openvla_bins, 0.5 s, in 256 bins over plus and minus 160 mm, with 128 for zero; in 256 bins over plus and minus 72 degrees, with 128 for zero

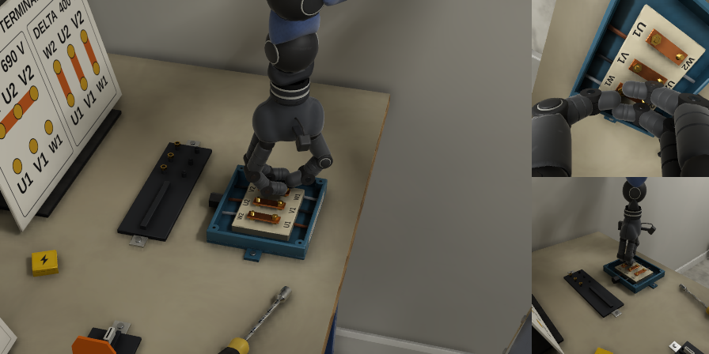R 32 13 1446, -2 77 64, -98 12 -18, 0, tips 0 -11 160, 15 12 161, -15 0 157. Base. Camera 1718, 2 -80 -60

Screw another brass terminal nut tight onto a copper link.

132 129 127 127 192 176 0 128 128 128 128 128 128 128 128 128 128 128 128
